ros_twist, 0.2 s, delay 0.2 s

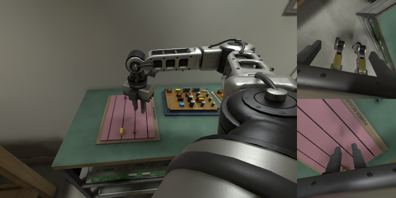R 378 -344 893, 0 -1 -100, -97 -23 0, 25. L 388 113 1022, 0 0 -100, 0 -100 0, 110. Base. Head -50 40. Camera 95 -66 1274, 49 -59 -64, -77 -64 0

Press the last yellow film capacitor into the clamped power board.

right_twist: {linear: {x: -0.002, y: 0.171, z: -0.017}, angular: {x: 0.03, y: -0.02, z: 0.90}}
right_gripper: {position: 0.025}
left_twist: {linear: {x: 0.000, y: 0.000, z: 0.000}, angular: {x: 0.00, y: 0.00, z: 0.00}}
left_gripper: {position: 0.110}
cmd_vel: {linear: {x: 0.000, y: 0.000}, angular: {z: 0.00}}
head: {pan: 0.00, tilt: 0.00}
